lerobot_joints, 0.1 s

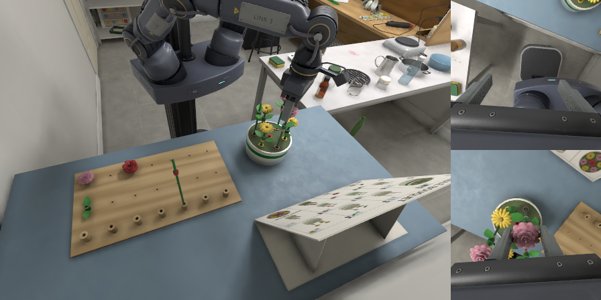R joints -17 58 18 50 -33 85 15, 591 -4 235, 0 0 -100, 34 -94 0, 45. L joints -32 -8 -6 110 -19 87 28, 296 193 350, 0 0 -100, 0 -100 0, 110. Torso joints 576. Camera 863 -456 632, -49 41 -76, 59 81 6
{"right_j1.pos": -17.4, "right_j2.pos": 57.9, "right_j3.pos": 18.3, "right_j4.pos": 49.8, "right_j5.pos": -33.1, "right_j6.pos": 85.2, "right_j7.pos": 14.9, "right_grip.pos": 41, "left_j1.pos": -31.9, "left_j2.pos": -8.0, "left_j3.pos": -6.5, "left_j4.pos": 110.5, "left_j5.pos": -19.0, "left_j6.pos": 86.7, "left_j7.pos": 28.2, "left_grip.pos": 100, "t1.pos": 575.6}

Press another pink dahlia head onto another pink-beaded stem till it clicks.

{"right_j1.pos": -16.7, "right_j2.pos": 58.3, "right_j3.pos": 18.6, "right_j4.pos": 51.1, "right_j5.pos": -33.6, "right_j6.pos": 83.7, "right_j7.pos": 15.3, "right_grip.pos": 32, "left_j1.pos": -31.9, "left_j2.pos": -8.0, "left_j3.pos": -6.4, "left_j4.pos": 110.4, "left_j5.pos": -19.0, "left_j6.pos": 86.8, "left_j7.pos": 28.2, "left_grip.pos": 100, "t1.pos": 574.9}
